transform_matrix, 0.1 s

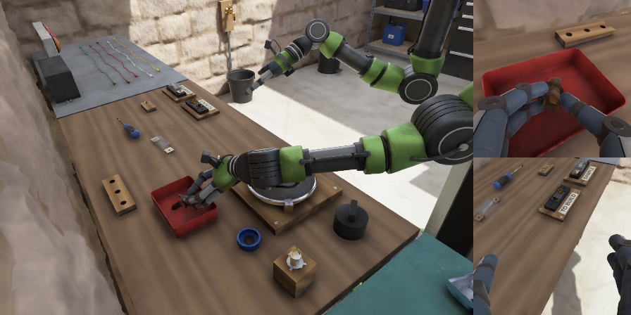R 530 -431 164, 62 -44 -65, -57 -82 0, 126, tips 0 -75 146, 12 74 147, -12 74 147. L 808 -55 48, 81 -12 -57, -14 -99 0, 13, tips 0 16 144, 12 -13 146, -12 -14 147. Camera 782 540 589, -13 -79 -59, -98 21 -7
right matrix: 0.530 -0.573 0.624 0.530 -0.368 -0.819 -0.440 -0.431 0.764 0.003 -0.646 0.164; gripper: 0.126; thumb: 0.000 -0.075 0.146; index: 0.012 0.074 0.147; middle: -0.012 0.074 0.147
left matrix: 0.564 -0.142 0.814 0.808 -0.082 -0.990 -0.117 -0.055 0.822 -0.001 -0.570 0.048; gripper: 0.013; thumb: 0.000 0.016 0.144; index: 0.012 -0.013 0.146; middle: -0.012 -0.014 0.147

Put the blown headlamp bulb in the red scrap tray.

right matrix: 0.530 -0.573 0.624 0.530 -0.368 -0.819 -0.439 -0.431 0.764 0.003 -0.646 0.164
left matrix: 0.564 -0.142 0.813 0.808 -0.082 -0.990 -0.116 -0.055 0.822 -0.001 -0.570 0.048; gripper: 0.017; thumb: 0.000 0.019 0.144; index: 0.012 -0.016 0.146; middle: -0.012 -0.017 0.147
